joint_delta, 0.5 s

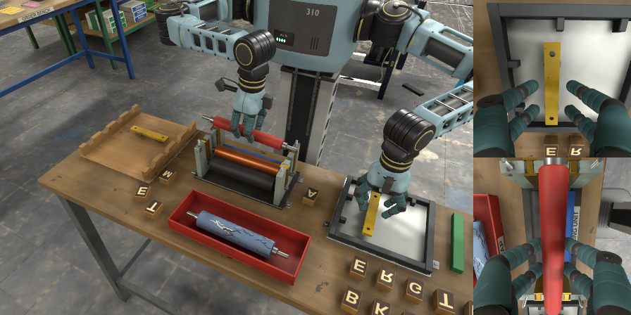R joints 91 13 -85 88 -90 99 73, 453 0 978, 0 -6 -100, -100 -2 0, 20, tips 19 -17 130, 19 19 131, -19 19 131, -19 -17 130. L joints 68 71 -76 105 -99 86 125, 450 341 878, 0 0 -100, -2 100 0, 34, tips 19 25 131, 19 -25 131, -19 -25 131, -19 25 131. Torso joints 676. Base. Camera 1025 273 1469, -65 -35 -67, -46 89 -1

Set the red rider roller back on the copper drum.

R497503498504497496501485t500533480i500450459m500451459r500546463 L500500500500500499500500t500500500i500499500m500500499r500500500 B500500500
